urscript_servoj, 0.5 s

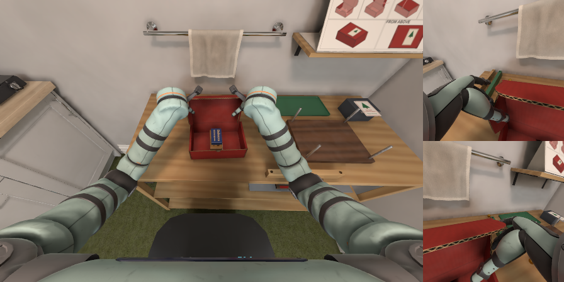R joints 39 15 -20 111 41 -123 129, 551 -122 192, 38 39 -84, 70 -72 -1, 74, tips 11 -13 102, 19 104 97, 4 43 103. L joints 41 14 -24 111 42 -127 136, 545 97 194, 39 -39 -84, -69 -72 1, 45, tips 14 -14 107, 20 -102 98, 4 -39 102. Torso joints 286. Base. Head 0 50. Camera 111 0 584, 58 0 -82, 0 -100 0
servoj([0.6871, 0.2677, -0.3521, 1.9445, 0.7079, -2.1545, 2.2587]) # right
rq_move(21) # right
set_thumb([0.011, -0.013, 0.102]) # right
set_index([0.019, 0.104, 0.097]) # right
set_middle([0.004, 0.043, 0.103]) # right
servoj([0.7217, 0.2521, -0.4241, 1.9384, 0.7277, -2.2132, 2.3701]) # left
rq_move(114) # left
set_thumb([0.014, -0.014, 0.107]) # left
set_index([0.020, -0.102, 0.098]) # left
set_middle([0.004, -0.039, 0.102]) # left
set_torso([0.286])
set_base([0.000, 0.000, 0.0000])
set_head([0.0017, 0.8742])

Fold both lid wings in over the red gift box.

servoj([0.6870, 0.2671, -0.3530, 1.9446, 0.7064, -2.1545, 2.2600]) # right
rq_move(2) # right
set_thumb([0.010, -0.022, 0.098]) # right
set_middle([0.004, 0.038, 0.099]) # right
servoj([0.7203, 0.2527, -0.4242, 1.9401, 0.7284, -2.2121, 2.3696]) # left
rq_move(15) # left
set_thumb([0.010, 0.016, 0.100]) # left
set_index([0.020, -0.104, 0.097]) # left
set_middle([0.003, -0.043, 0.100]) # left
set_base([0.000, 0.000, -0.0001])
